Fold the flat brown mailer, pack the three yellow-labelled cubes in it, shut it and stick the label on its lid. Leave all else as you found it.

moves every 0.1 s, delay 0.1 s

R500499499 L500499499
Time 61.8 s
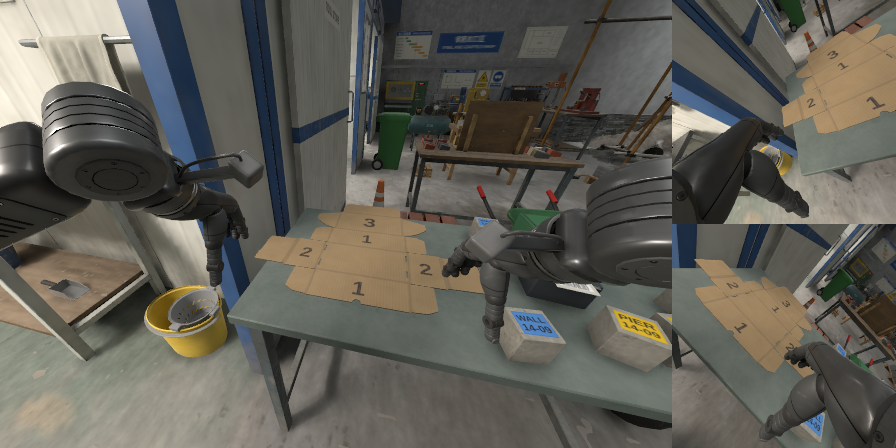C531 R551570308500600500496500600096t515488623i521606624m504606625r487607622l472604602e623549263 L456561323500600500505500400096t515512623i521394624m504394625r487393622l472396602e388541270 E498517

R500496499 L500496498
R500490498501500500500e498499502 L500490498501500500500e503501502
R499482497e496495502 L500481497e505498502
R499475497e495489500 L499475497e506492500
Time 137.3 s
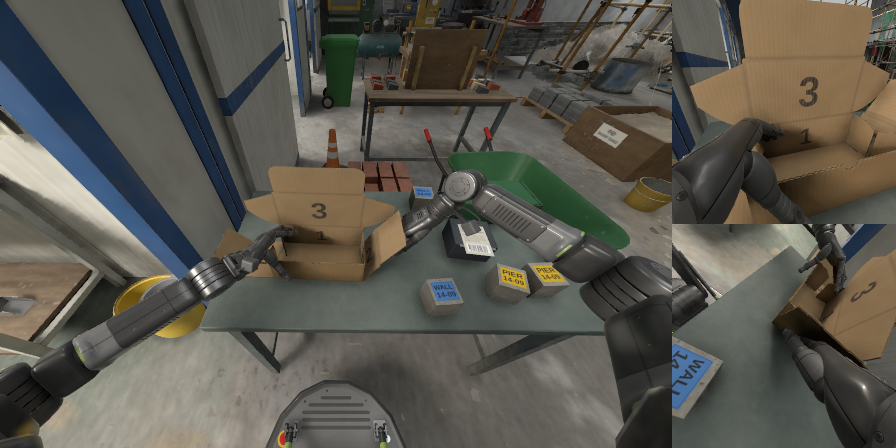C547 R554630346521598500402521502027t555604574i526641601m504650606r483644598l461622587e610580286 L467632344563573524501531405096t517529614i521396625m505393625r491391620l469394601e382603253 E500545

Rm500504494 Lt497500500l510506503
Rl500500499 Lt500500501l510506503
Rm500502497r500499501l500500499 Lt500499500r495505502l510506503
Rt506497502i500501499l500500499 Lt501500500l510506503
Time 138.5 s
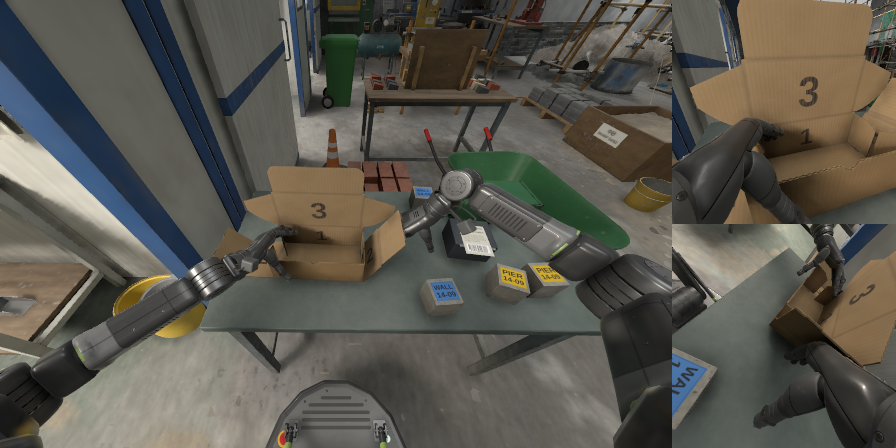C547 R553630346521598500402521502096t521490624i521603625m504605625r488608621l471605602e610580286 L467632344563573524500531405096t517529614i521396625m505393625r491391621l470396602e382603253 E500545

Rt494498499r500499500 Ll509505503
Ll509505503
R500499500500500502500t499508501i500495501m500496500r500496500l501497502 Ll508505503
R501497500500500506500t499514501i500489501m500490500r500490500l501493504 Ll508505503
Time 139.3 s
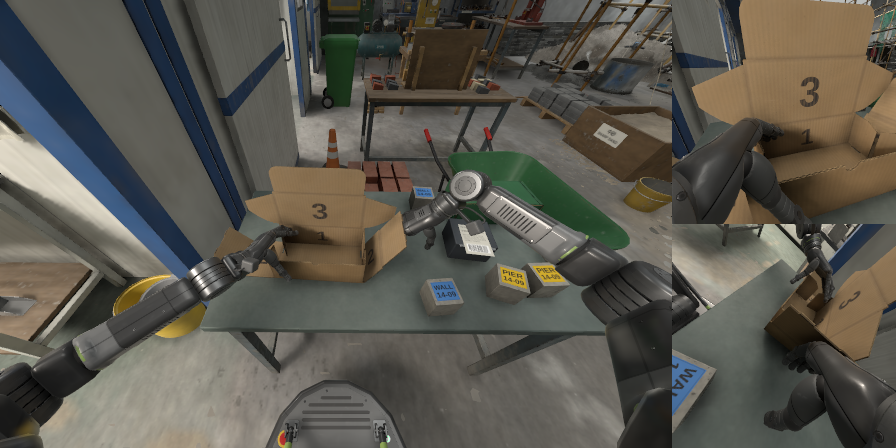C547 R553629346506600500400506502068t515507624i521589626m504589626r488591621l472595607e613582282 L468632344564573524500531405096t516529614i521396625m505393625r491391621l470396602e382603253 E500545

R504496499501500514500t500505500i500496500m500495500r500495500l500491502 Ll507504503
R503496500500500513500t500501500i500501500m500500499r500496500l500492501 Ll507504502
R502497500500500513500t500508499i500498499m500499499e504504493 Ll507504502
R502497500500500514500t501514498i500493499m500496499 Ll507504503
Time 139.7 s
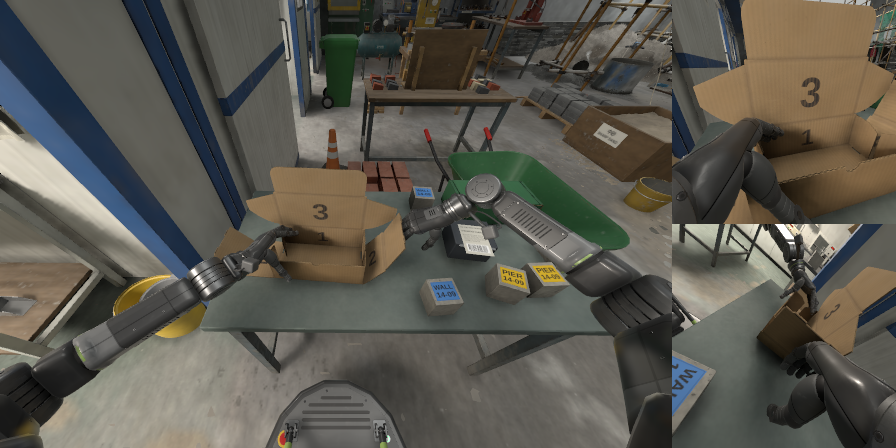C547 R554627346488599500401488502055t515513624i521584626m504582625r488582621l472583610e615584279 L468632344564573524500531405096t516529614i521396625m505393625r491391621l470396602e382603253 E500545

R497497500500500515500t501518497i500490499m500495499 Ll507504502
R486496500500500516500t500494501i500500501m500500501 Ll506504502
R474496500500500516500i500504501 Lt500500499l506504503
R467494500500500513500m499504501 Ll506504502
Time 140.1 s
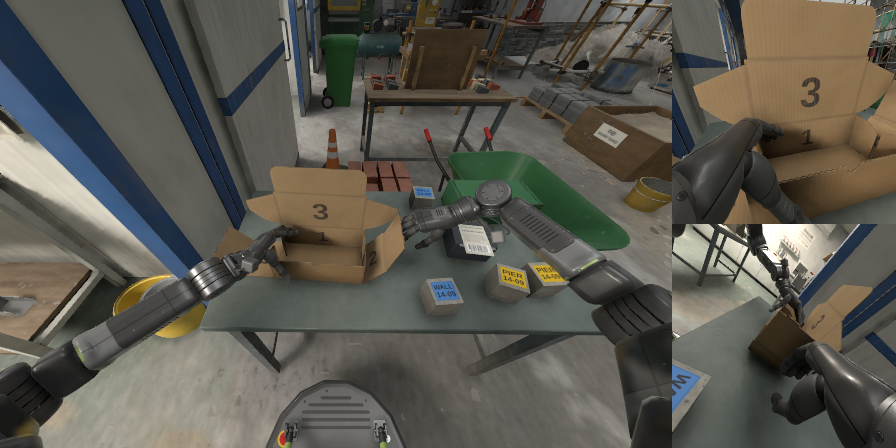C547 R550626346467595501406467502041t515521624i521578625m504577625r488581621l472582610e614588277 L467632344564573524500531405096t516529614i521396625m505393625r491391621l470396602e381603253 E500545

R461494500500499508500m499504500 Lt501500500
R458495501500499503500m499505500 Lt497500500l507504503
R458497501e487503513 Lt498500500r496506502
R461500501m500504500e487502513 Lt501500500l507503502
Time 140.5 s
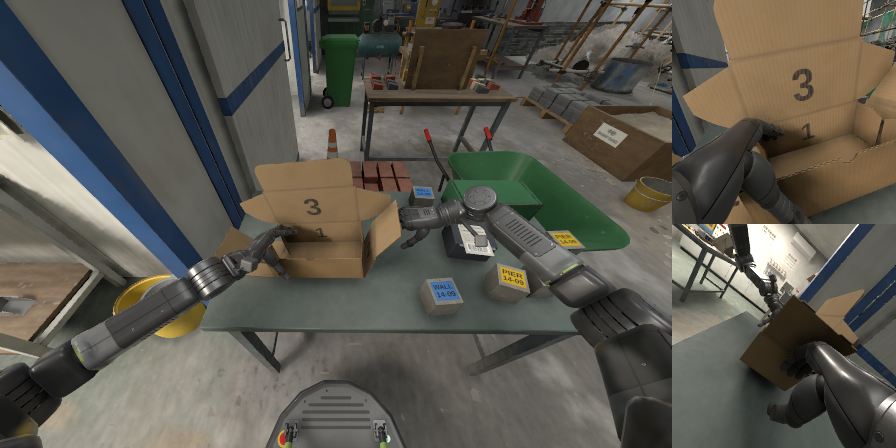C547 R535624346457590501410457502051t515514624i521580626m503580626r488581621l472582610e610592280 L467632344563573525500532405096t515529614i521396625m505393625r490389620l470397603e382603253 E500545

R462504500e485504512 Ll507502502
R462509500e483507512 Lt501500500r497507503l506502501
R464514499500499495500m500510501e483505513 Lr497510504l508503502
R475514500500499489500m500510501e487497514 Lt498500500l506500500
